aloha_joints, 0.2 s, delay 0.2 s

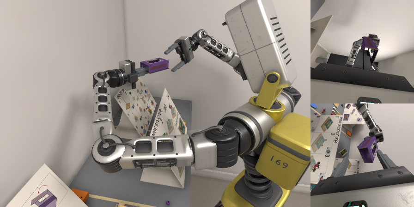R joints 96 32 -64 85 -50 64 63, 471 16 451, -1 91 -41, 14 41 90, 84. L joints 77 55 -58 85 -19 65 23, 484 145 429, 0 -100 0, 1 0 100, 1. Torso joints 457. Base. Camera -128 605 710, 66 -56 -50, -63 -77 3
[1.352, 0.961, -1.017, 1.491, -0.338, 1.133, 0.404, 0.01, 1.675, 0.563, -1.124, 1.478, -0.881, 1.111, 1.098, 0.76, 0.457, 0.000, 0.000, 0.000]

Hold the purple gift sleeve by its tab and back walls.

[1.352, 0.961, -1.017, 1.491, -0.338, 1.133, 0.404, 0.00, 1.820, 0.522, -1.260, 1.380, -0.839, 1.197, 1.605, 0.76, 0.457, 0.000, 0.000, 0.000]
